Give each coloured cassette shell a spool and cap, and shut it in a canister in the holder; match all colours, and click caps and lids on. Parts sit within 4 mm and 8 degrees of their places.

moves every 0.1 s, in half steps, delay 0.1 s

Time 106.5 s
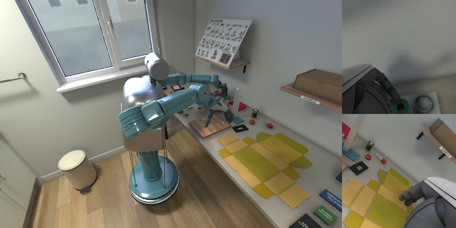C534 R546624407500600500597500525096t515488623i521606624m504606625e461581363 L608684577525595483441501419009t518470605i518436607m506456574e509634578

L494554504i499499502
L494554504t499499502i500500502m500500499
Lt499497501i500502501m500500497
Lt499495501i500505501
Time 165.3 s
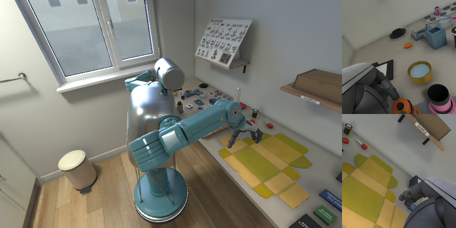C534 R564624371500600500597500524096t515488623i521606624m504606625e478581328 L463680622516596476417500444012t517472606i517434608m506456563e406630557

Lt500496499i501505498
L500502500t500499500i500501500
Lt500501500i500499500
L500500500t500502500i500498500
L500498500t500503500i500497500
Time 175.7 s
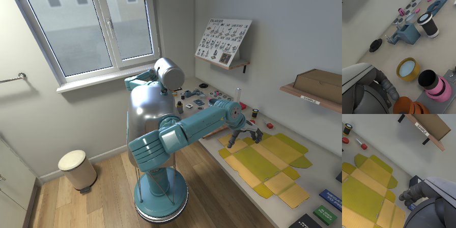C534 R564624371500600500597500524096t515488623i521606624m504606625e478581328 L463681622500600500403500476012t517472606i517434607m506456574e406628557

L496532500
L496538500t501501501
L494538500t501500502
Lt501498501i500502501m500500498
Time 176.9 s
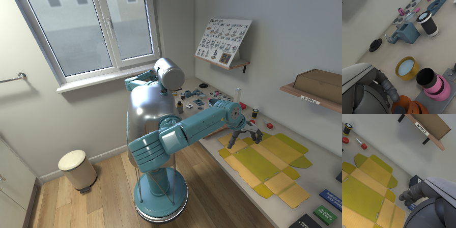C534 R564624372500600500597500524096t515488623i521606624m504606625e478581328 L463681622500600500403500476003t517466604i518439605m507456567e406628557

L505486498t500504502i499497502m500500508
L514482493t500504501i499496501
L532476485498498499500t500506501i499495501m500500506
L554476472496496499500t499507500i499493500m500500502
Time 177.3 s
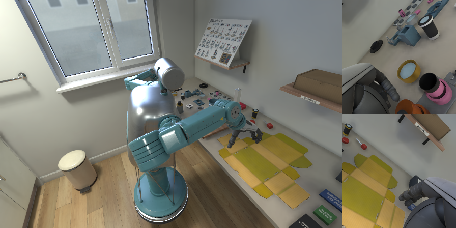C534 R564624371500600500597500524096t515488623i521606624m504606625e478581328 L464678622500600500403500476010t517471606i518435607m507457572e405627557

L578482462494494498500
L591488455494494500500
L597492451492494499500t500501500
L597494451493494497500e526490526
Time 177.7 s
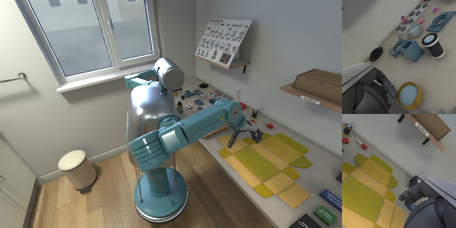C534 R564624371500600500597500524096t515488623i521606624m504606625e478581328 L479674614501600496404500472019t516477606i517428608m507457574e407622559

L597496451493494495500
L597500451493494497500
L598502449493494497500
L600502450493494497500
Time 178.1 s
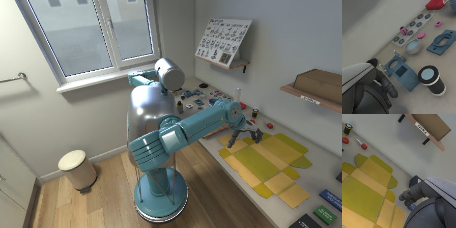C534 R564624371500600500597500524096t515488623i521606624m504606625e478581328 L500673603502600491405499468020t517477606i517428608m507457574e414620566

L599504452493494497500
L597506451493494495500
L597506451493492495500
L597508451493492497500
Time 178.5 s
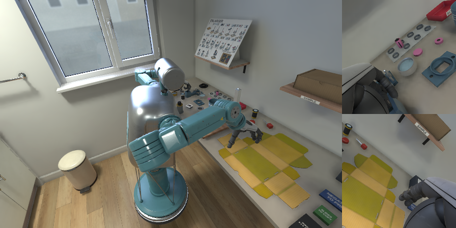C534 R564624371500600500597500524096t515488623i521606624m504606625e478581328 L524675591505599486407500463020t517477606i517428608m507457574e430619576

L597510451493494497500
L597512451495494496500
L597514451495492496500
L597518453493492497500
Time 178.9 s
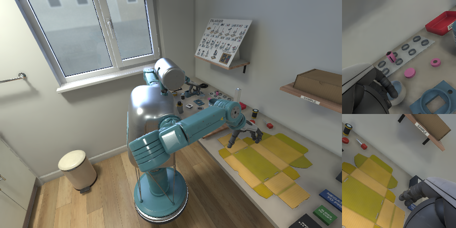C534 R564624371500600500597500524096t515488623i521606624m504606625e478581328 L542676581508598482409500460020t517477606i517428608m507457574e444621581

L595520452493494497500
L595524452495494496500e594516503
L587530455495494496500e590512497
L576536462495494496500
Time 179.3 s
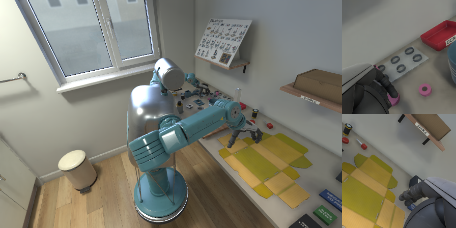C534 R564624371500600500597500524096t515488623i521606624m504606625e478581328 L565681570511597477411499455020t517477606i517428608m507457574e469626583

L557538471495496496500
L533534483497496497500
L513524494
L505512498
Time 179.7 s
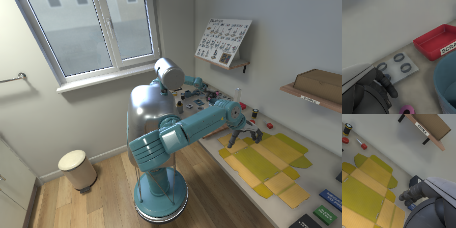C534 R564624371500600500597500524096t515488623i521606624m504606625e478581328 L576688564514596474412499452020t517477606i517428608m507457574e477629581

L502504501
hold
hold
L497508501
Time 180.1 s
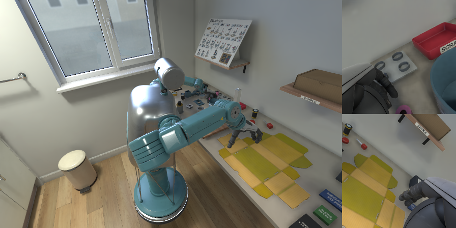C534 R564624371500600500597500524096t515488623i521606624m504606625e478581328 L576690564514596474412500452020t517477606i517428608m507457574e478629581

L497516503
L497522503
L499524502t500497500i500503500
L500520500t501495500i501505500
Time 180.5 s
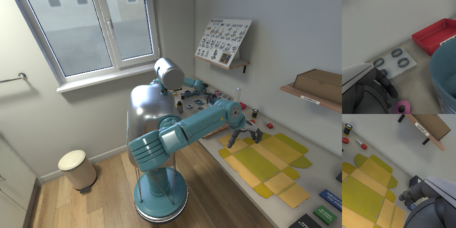C534 R564624371500600500597500524096t515488623i521606624m504606625e478581328 L576693565514596474412500452020t517477606i517428608m507457574e478630581

L500516500
Li501505500
Lt500500501i500505500
Lt499502500i500501500
